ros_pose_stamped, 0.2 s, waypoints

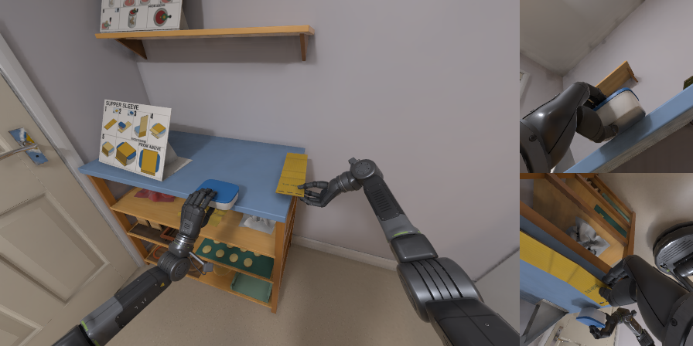R 682 -92 887, 22 97 -7, -2 -7 -100, 0, tips 16 40 124, 21 52 126, 4 52 125, -12 51 121, -27 49 109. L 594 213 896, 96 -27 -1, 2 11 -99, 40, tips 16 -17 125, 21 -72 125, 4 -72 125, -13 -70 122, -27 -69 109. Base. Head 5 28. Camera 141 9 1326, 82 8 -57, 9 -100 -1
right_pose: {position: {x: 0.6824, y: -0.0917, z: 0.8865}, orientation: {x: -0.727, y: 0.080, z: -0.073, w: 0.678}}
right_gripper: {position: 0.0000}
right_thumb: {thumb_x: 0.0159, thumb_y: 0.0396, thumb_z: 0.1236}
right_index: {index_x: 0.0214, index_y: 0.0519, index_z: 0.1258}
right_middle: {middle_x: 0.0042, middle_y: 0.0518, middle_z: 0.1249}
right_ring: {ring_x: -0.0125, ring_y: 0.0505, ring_z: 0.1214}
right_little: {little_x: -0.0267, little_y: 0.0493, little_z: 0.1090}
left_pose: {position: {x: 0.5941, y: 0.2134, z: 0.8963}, orientation: {x: -0.396, y: 0.589, z: -0.537, w: 0.455}}
left_gripper: {position: 0.0400}
left_thumb: {thumb_x: 0.0161, thumb_y: -0.0170, thumb_z: 0.1246}
left_index: {index_x: 0.0207, index_y: -0.0725, index_z: 0.1255}
left_middle: {middle_x: 0.0037, middle_y: -0.0716, middle_z: 0.1251}
left_ring: {ring_x: -0.0130, ring_y: -0.0701, ring_z: 0.1219}
left_little: {little_x: -0.0273, little_y: -0.0690, little_z: 0.1086}
base: {forward: 0.0000, left: 0.0000, turn_left: 0.000}
head: {pan: 0.090, tilt: 0.490}

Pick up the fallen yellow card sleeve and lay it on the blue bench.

right_pose: {position: {x: 0.6848, y: -0.0820, z: 0.8792}, orientation: {x: -0.725, y: 0.084, z: -0.069, w: 0.681}}
right_thumb: {thumb_x: 0.0185, thumb_y: 0.0644, thumb_z: 0.1117}
right_index: {index_x: 0.0192, index_y: 0.0317, index_z: 0.1156}
right_middle: {middle_x: 0.0044, middle_y: 0.0486, middle_z: 0.1232}
right_ring: {ring_x: -0.0120, ring_y: 0.0487, ring_z: 0.1201}
right_little: {little_x: -0.0265, little_y: 0.0492, little_z: 0.1086}
left_pose: {position: {x: 0.6036, y: 0.2097, z: 0.8918}, orientation: {x: -0.395, y: 0.588, z: -0.538, w: 0.456}}
left_gripper: {position: 0.0252}
left_thumb: {thumb_x: 0.0161, thumb_y: -0.0526, thumb_z: 0.1139}
left_index: {index_x: 0.0206, index_y: -0.0548, index_z: 0.1213}
left_middle: {middle_x: 0.0040, middle_y: -0.0638, middle_z: 0.1229}
left_ring: {ring_x: -0.0124, ring_y: -0.0645, ring_z: 0.1202}
left_little: {little_x: -0.0269, little_y: -0.0677, little_z: 0.1084}
base: {forward: 0.0000, left: 0.0001, turn_left: 0.000}
